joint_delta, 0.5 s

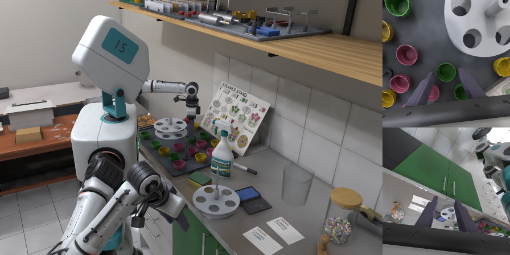R joints 134 114 -88 131 120 -105 -17, 263 -369 212, 34 37 -87, -73 68 0, 44. L joints 110 81 -110 95 93 -90 4, 412 494 56, 0 0 -100, 18 98 0, 65. Torso joints 386. Base. Camera 197 -1117 878, 12 89 -43, 99 -12 2

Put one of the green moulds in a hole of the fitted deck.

R500500500500500500500500 L477503492500495533497486
